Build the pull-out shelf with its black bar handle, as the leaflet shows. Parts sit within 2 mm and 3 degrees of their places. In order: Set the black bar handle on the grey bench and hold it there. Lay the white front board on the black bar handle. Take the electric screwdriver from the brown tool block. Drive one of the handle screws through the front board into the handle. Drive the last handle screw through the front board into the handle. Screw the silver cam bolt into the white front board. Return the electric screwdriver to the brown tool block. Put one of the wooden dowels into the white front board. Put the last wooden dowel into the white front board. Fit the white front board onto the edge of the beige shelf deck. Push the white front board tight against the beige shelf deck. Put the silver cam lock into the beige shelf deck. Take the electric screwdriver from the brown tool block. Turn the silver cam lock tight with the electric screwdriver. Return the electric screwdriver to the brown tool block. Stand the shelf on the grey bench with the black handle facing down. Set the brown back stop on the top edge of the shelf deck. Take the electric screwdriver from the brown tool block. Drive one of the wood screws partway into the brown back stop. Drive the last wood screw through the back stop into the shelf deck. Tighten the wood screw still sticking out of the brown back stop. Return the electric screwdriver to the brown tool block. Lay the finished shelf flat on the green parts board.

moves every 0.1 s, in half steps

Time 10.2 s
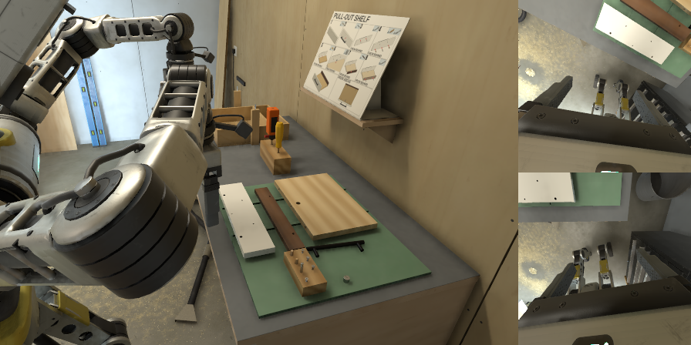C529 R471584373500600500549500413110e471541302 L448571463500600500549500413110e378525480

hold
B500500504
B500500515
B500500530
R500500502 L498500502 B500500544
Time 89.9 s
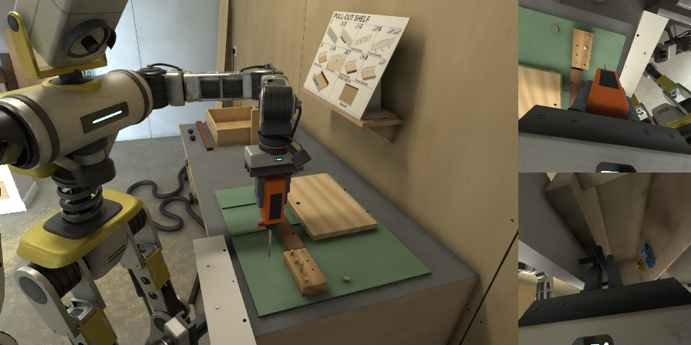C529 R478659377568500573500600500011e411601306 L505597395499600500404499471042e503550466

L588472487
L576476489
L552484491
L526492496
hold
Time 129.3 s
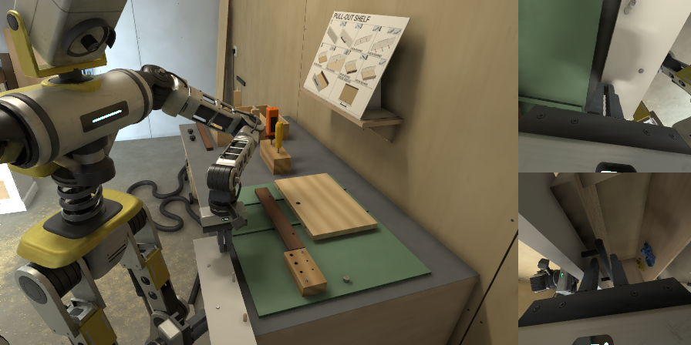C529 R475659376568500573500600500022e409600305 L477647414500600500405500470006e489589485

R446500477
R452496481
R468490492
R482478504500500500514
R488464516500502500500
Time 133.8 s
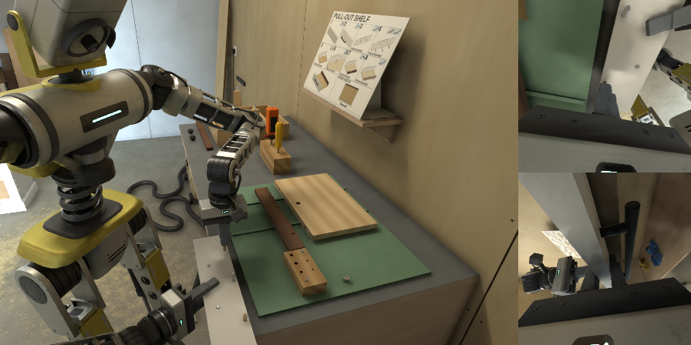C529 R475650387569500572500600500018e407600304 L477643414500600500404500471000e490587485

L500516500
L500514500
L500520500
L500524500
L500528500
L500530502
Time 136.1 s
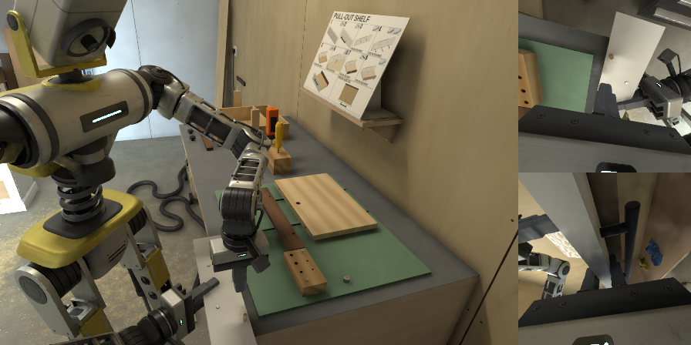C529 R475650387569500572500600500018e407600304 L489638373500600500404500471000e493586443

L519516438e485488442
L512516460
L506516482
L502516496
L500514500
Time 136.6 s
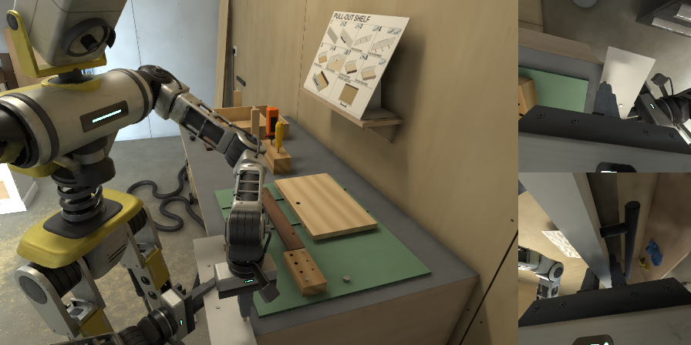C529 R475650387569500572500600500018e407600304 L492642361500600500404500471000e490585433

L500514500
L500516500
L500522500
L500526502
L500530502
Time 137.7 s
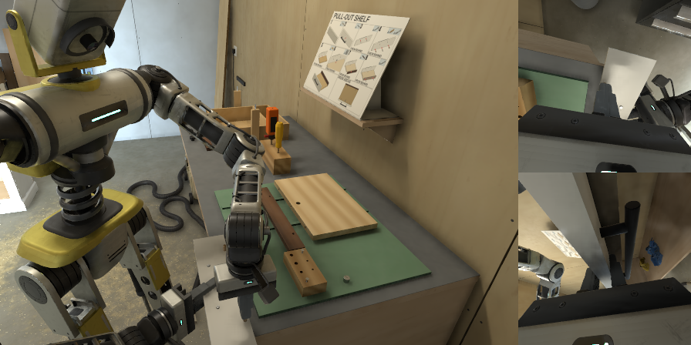C529 R475650387569500572500600500018e408600305 L492643361501600499404501471000e489586433

hold
hold
R500476500 L500514504
R500452500 L498486504
R502428500 L500446504
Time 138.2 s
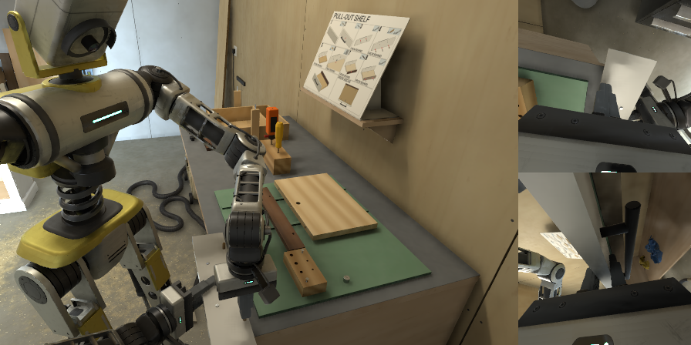C529 R474648387569502573496600501018e406598302 L492643361500600500404500471000e490585433

R504414500 L498414504
R504412498 L500400504e520454500
R502416498 L500396502e520446498
R498434500 L500398502e516448494
R498454502 L498408502e516438496
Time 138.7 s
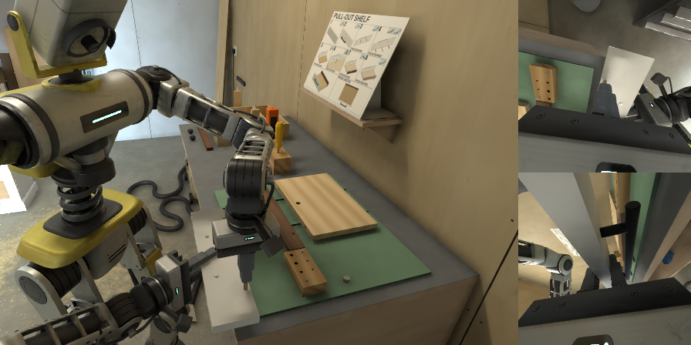C529 R475625387569501572500600499018e400590295 L492615362500600500404500471000e495573433

R498478500 L498430500e514436498
R500492500 L500454500e510448502
L500478500e504472500
R500500502500500500500
L500500500
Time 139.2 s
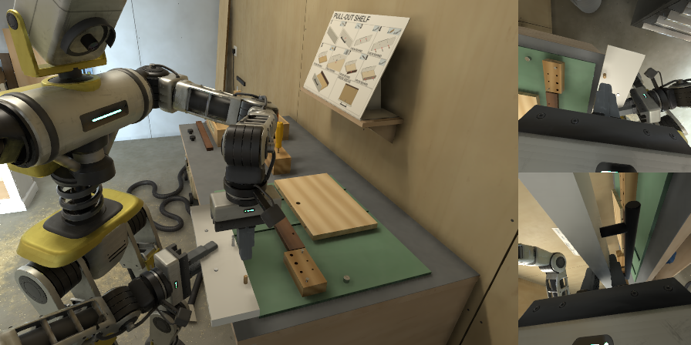C529 R475622387569501572499600499018e400589295 L492604361500600500404500471000e497562432

hold
R500494500 L500498500
R500478500 L500482500
R500464500 L500466500e504472502
R500472500e498492494 L498474502
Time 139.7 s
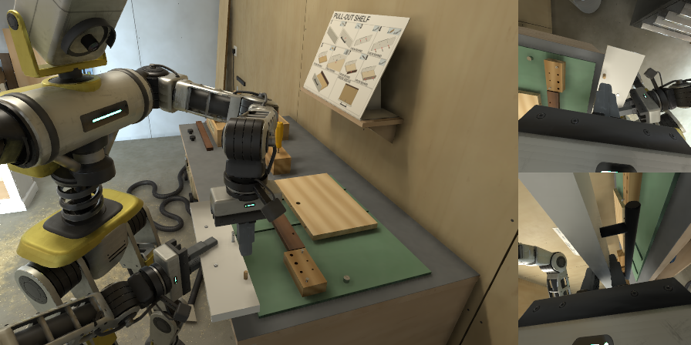C529 R475619387569501572499600499018e398588294 L492601361500600500404500471000e497559432

L500490502
R500498500
hold
B500500501
B498500508
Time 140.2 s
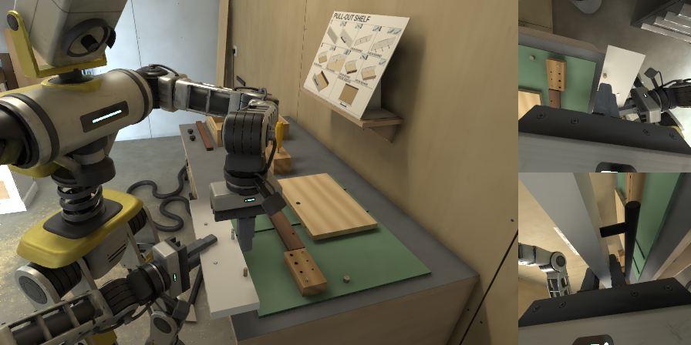C529 R475617387569501572499600499018e399587293 L492599362500600500404500471000e497558432

B495500522
B491500537
B488499550
R500498504 L500500502 B486499560
L500500502 B485499567
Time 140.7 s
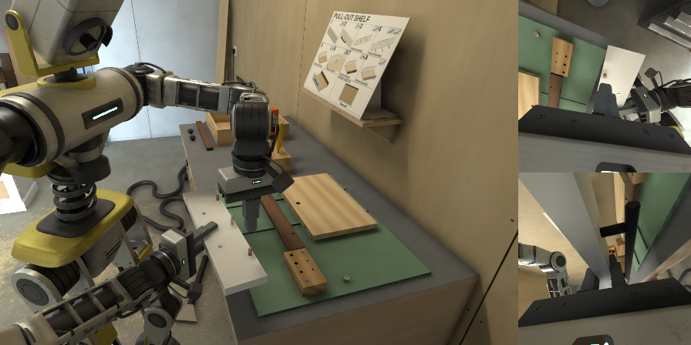C529 R473617401557501582499600499018e412587297 L494599378500600500410500457000e488558449

B484499569
L500500502500498500500 B484499568
B486499563
L498500498500500500500 B488499554
B490500542
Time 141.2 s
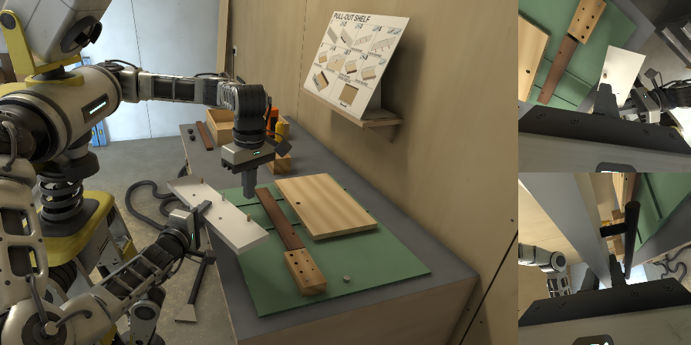C529 R466618423535501594500600499018e433588307 L492599406500600500424500435000e469558473

R500498498 B493500528
L500500498 B498500513
R502498496 B507500503
B520500502
R502498500 B535500504
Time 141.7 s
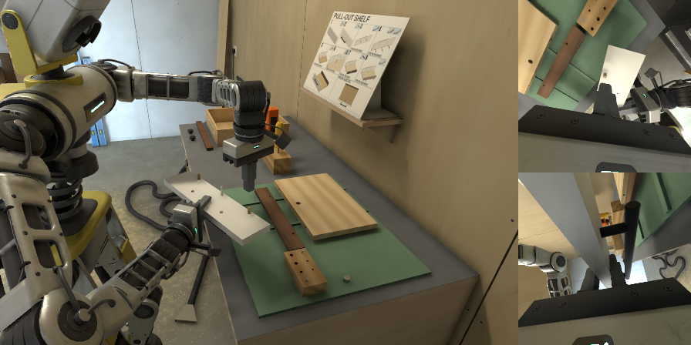C529 R467617427530501595500600499018e441587309 L494598412501600500427500431000e468558478

L504502500 B547500507
B553501508
B553501508
B548500507
B538500506
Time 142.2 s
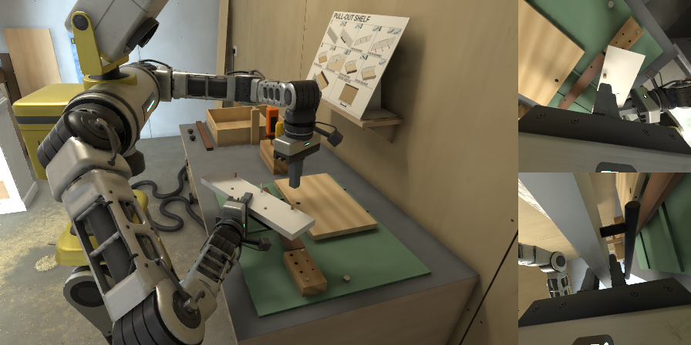C529 R495618432527501596499600499018e471587313 L522599417500600500429500429000e493558482

B523500503
hold
hold
hold
hold
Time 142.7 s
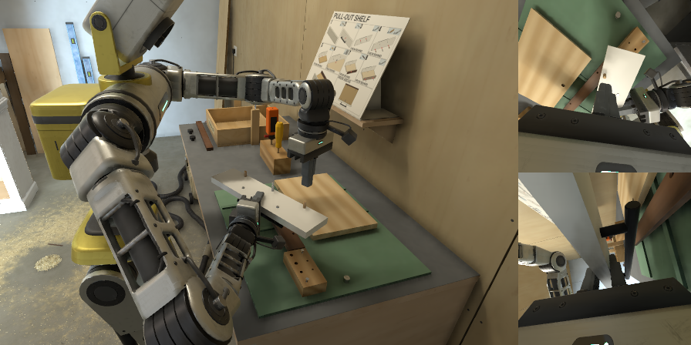C529 R500617432527501596500600499018e477587314 L527598418500600500430500429000e499558483

hold
hold
hold
hold
R502502508494504512500 L508500526500486500500
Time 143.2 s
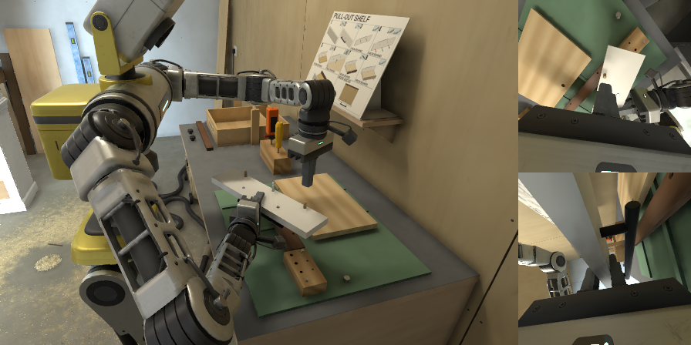C529 R500617432527501596500600499018e477587314 L528599418500600500430500429000e499558483

R500506514486508522500 L517500550500472500500
R494504516488506522500 L517500554500472500500
R492500514492504518500 L512500542500476500500
R496498514492504518500 L510500536500478500500
R496502512490504518500 L510500538500478500500
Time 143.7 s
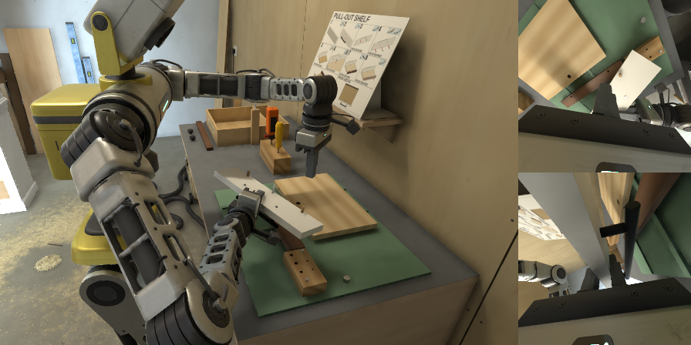C529 R500619436531517594480597489018e478588316 L532599430500600500449500414000e497559492

R496504512488504518500 L510500540500478500540
R496506518484506528500 L508500544500476500540
R494508524478510538500e583434557 L505498552500470500540e488488542
R492510524478510536500e581424567 L499500560500466500540e485478556
R492508520480508530500e577406577 L491500562500464500540e479486556
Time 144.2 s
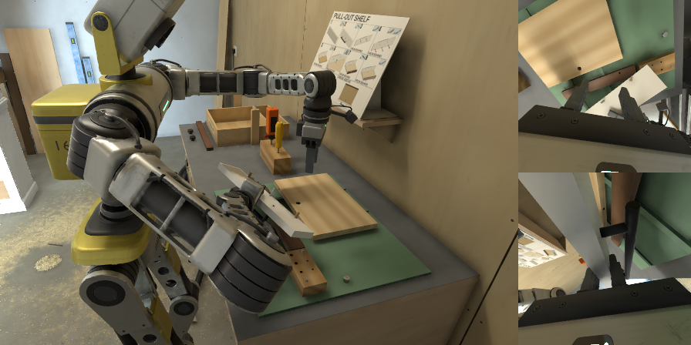C529 R498621441530538587455586477018e497573328 L533599442500600500470500405055e494557504

R492504518484506528500e577368601 L487502554500466500530
R494504516484506528500e562342633 L487506546500472500500e490504524
R498504516482508528500e532338650 L483524544500474502500e480514538
R498502516482508528500e498352652 L475560544500472500500
R494504516480508530500e474378634 L471590544500470500500
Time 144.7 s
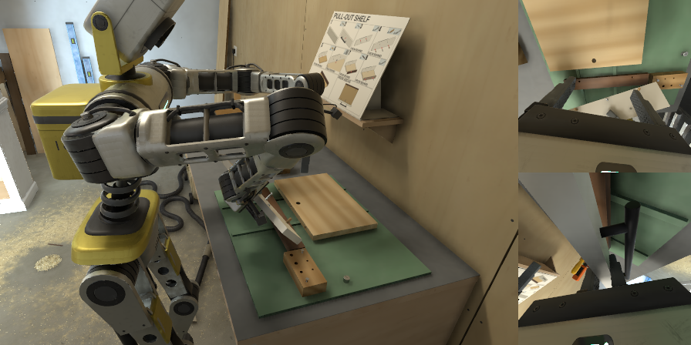C529 R497623446521559577432566468018e509535363 L529603456500600500499500400100e487560516

R494502516480510530500e461408610 L468602542500472500500
R492504518480512534500e461434582 L468606538500474500500
R488504522476512540500e467454560 L470600536500476500500e460554528
R486504524475512544500e476472540 L476584530500480500500
R486502526477512544500 L482562522500486500500
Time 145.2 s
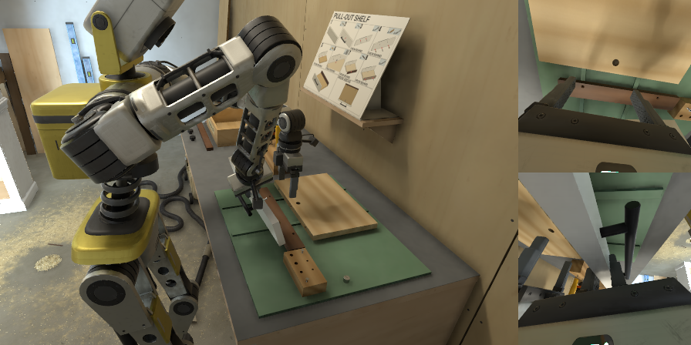C529 R494626452502581559410527466018e500518385 L521632468500600500526500403100e477574525

R488502522480512538500 L490540514500492500500
R490500514484508528500 L496516506500496500500
R494498508490504518500
R498496504496502508500
hold
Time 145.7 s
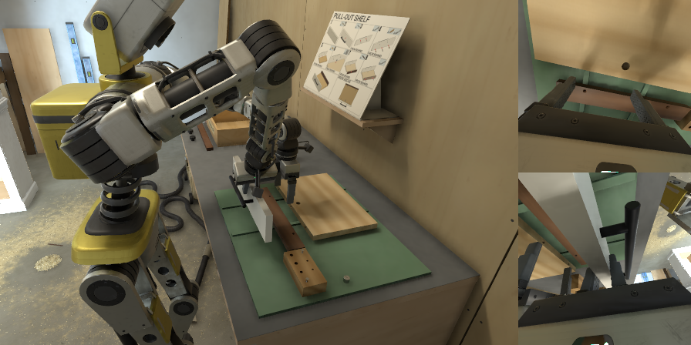C529 R492626455486586548404501470018e500520387 L519638470500600500530500405100e475576526

hold
hold
hold
L500522498
R500498500500500502500 L500544500
L500546500
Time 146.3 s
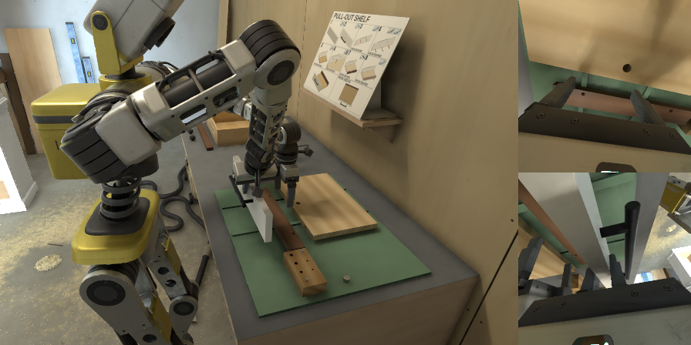C529 R492626455485586548404500470018e500520387 L519642470500600500530500404100e475578526

L500536500
L506522502
L512508504
L518500506
L522498506
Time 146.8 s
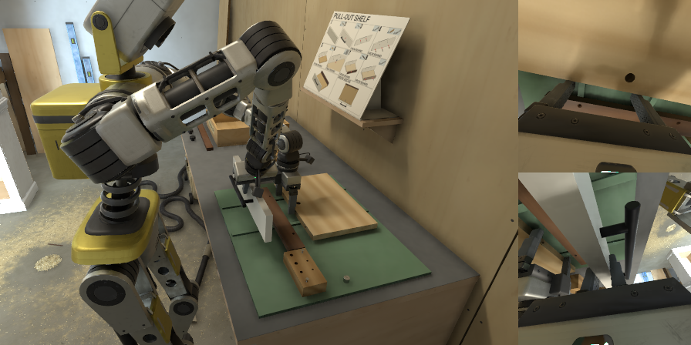C529 R492626456485586548404500470018e500520387 L521648470499600500530500404100e475580524

L530498510
L530498510
L520496506
hold
hold
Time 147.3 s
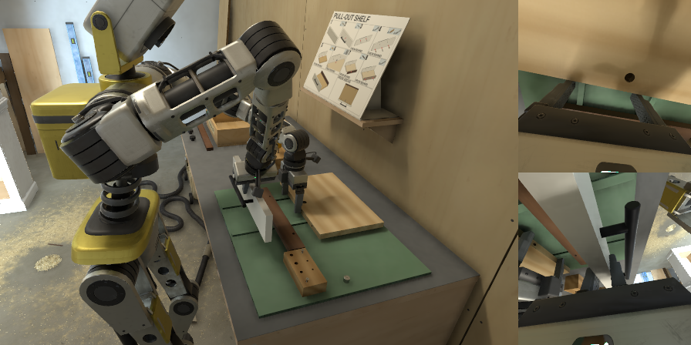C529 R492626456485586548404500470018e500520387 L526648472500600500529500404100e476580523

hold
R522484506e504502486 L496480500
R544470513e510506472 L494460500
R556462515500502500500e516514466 L500442514502500498500
R554464517e516516468 L512430536502500494500
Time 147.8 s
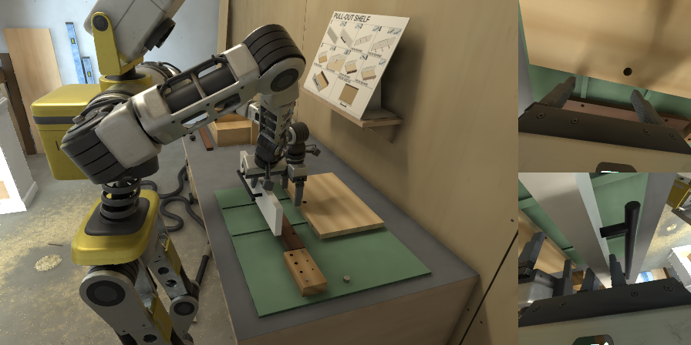C529 R499622458485587548404500470018e502522382 L526640473501600500529500404100e476577525

R552466517e516522472 L525426566502500490500
R550466515e518528470 L533428588504500486500
R554464517e518532474 L535428596506500486500
R556462517e516534482 L537432594506500486500
R550466515e512532488 L543450580506500484500
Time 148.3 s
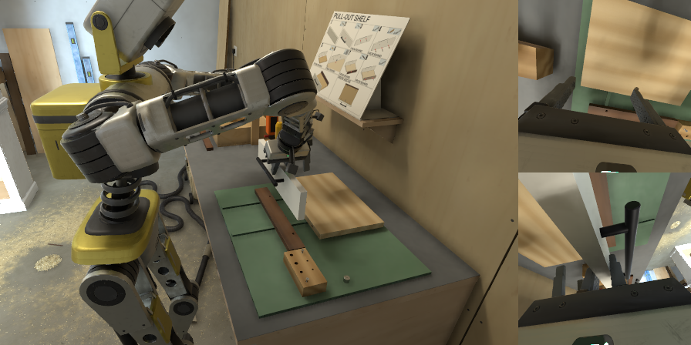C529 R514612463485587548404500471018e507529375 L535620496513599504529500404100e469566535

R540472512e508524494 L549470563506500482500
R522484506e504512500 L556486539506500480500
Re502506498 L564494521508500478500
L564498497508500478500
L562498475506500480500
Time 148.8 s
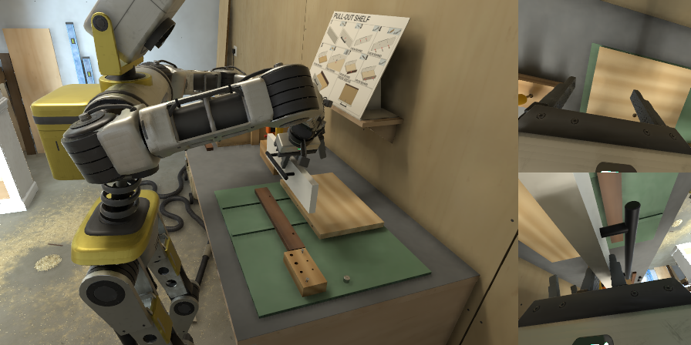C529 R520609464485586548404500471018e508533374 L551615505531594510529500404100e470565534

R500496500 L563498445506500480500e544502462
L567498419506500480500
L567496407506500482500
L561498409506500484500
L545498429504500486500
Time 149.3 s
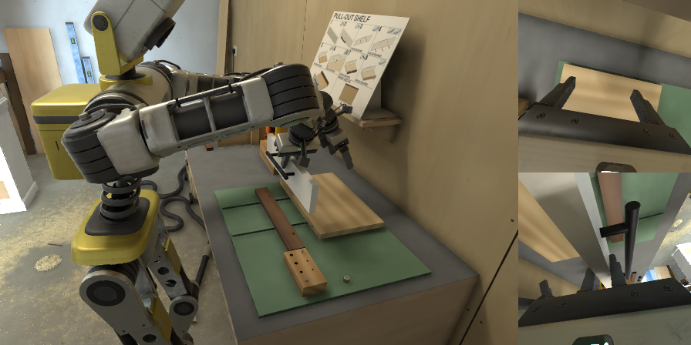C529 R520609464485586548404500471018e508533375 L568615485547587515529500404100e484567519

L529498454502500490500
L516498478
hold
hold
L498500500
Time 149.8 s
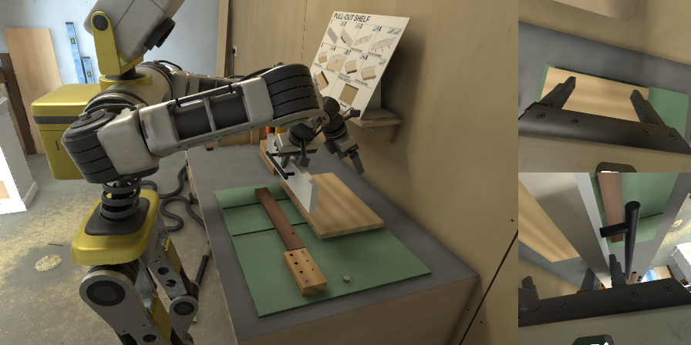C529 R520609464485586548404500471018e508533375 L573615478550585515529500404100e488568514

hold
hold
hold
L498500500
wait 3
R500500500 L500504500
R500512500e500514498 L500514500e500510502
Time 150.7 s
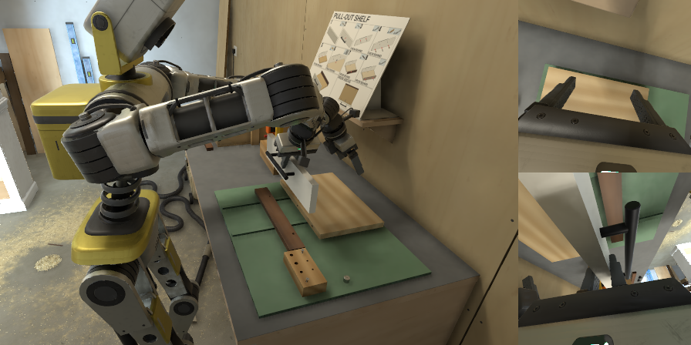C529 R520609464485586548404500471018e508533375 L572615478550585515529500404100e487568514

R500528500e500530498 L500530500e500526502
R500542498e500540498 L500542500e500540500
R500546500e500544500 L500548500e500544500
R498546500e500546500 L500550498e500546500
R498542500e500544498 L500546500e500544500
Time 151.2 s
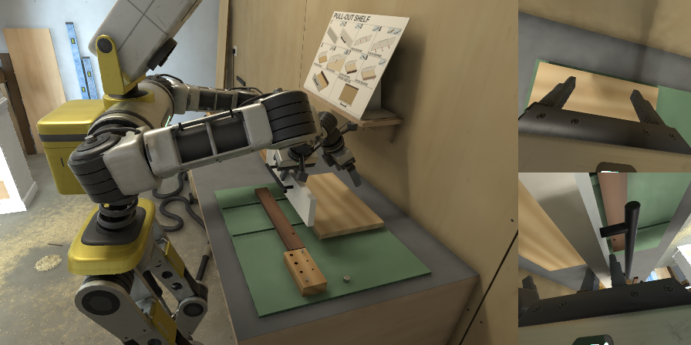C529 R520621464485586548404500471018e508544375 L572627478550585515529500404100e488578514

R500540498e500542498 L500542500e500544500
R500538500e500542498 L500540500e500542500
R500536500e500540498 L498540500e500542500
R500530500e500534498 L498532500e500538502
R500516498e498524496 L500518500e500526502
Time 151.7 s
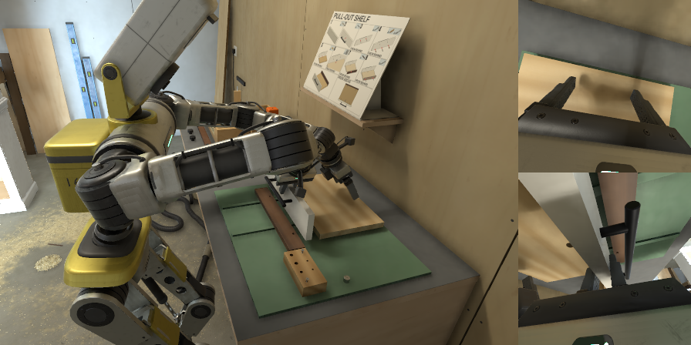C529 R520632464485586548404500471018e508556375 L572637478550585515529500404100e487590514

hold
hold
hold
hold
hold
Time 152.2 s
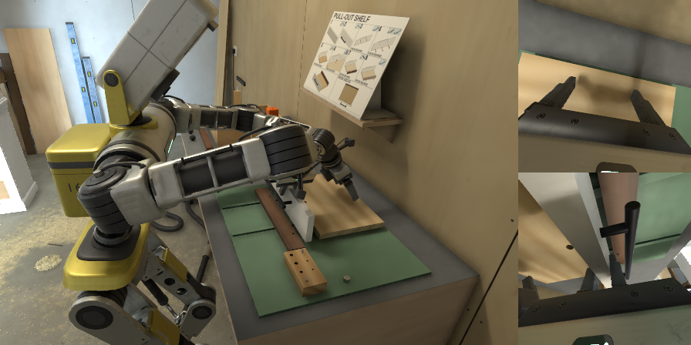C529 R520633464485586548404500471018e508557374 L573638478550585515529500404100e488591514

R500510500 L516502506
R498520500500502500500 L536502512
R500516500 L550500513
L552500515502502498500
L544500513
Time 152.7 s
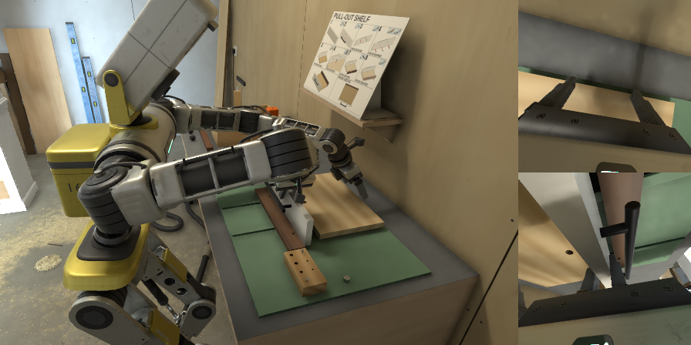C529 R520636464486586548404500472018e508559375 L581639481550585515529500404100e491591507

L532500510
L518500504500500500500
hold
hold
hold
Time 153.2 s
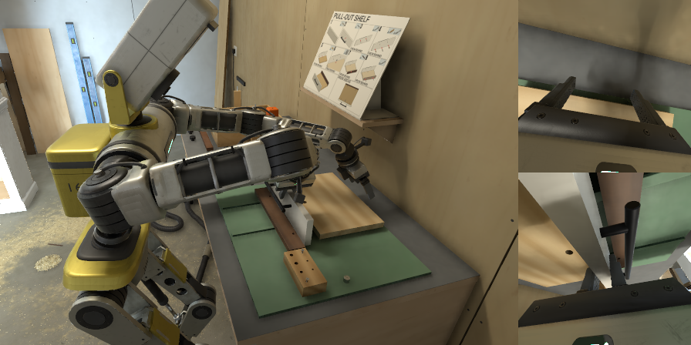C529 R520636464486587548404500472018e508559375 L587639482551585515529500404100e493590503

hold
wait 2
R502498502 L498520502
R506500502 L498540502
L494540498
L492524496
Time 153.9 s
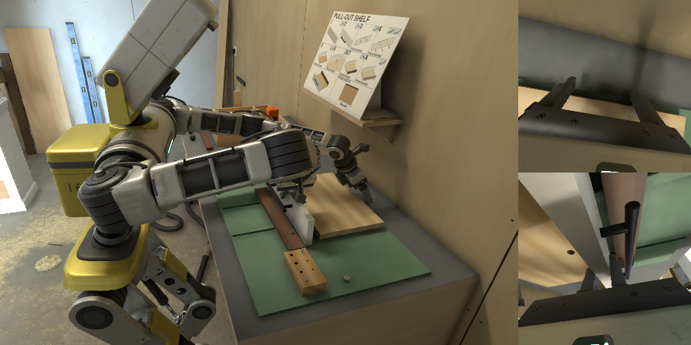C529 R521636465486587548404500472018e508559376 L586645483551585516529500404100e492593503

L494512498
hold
hold
R502498500
R506498502
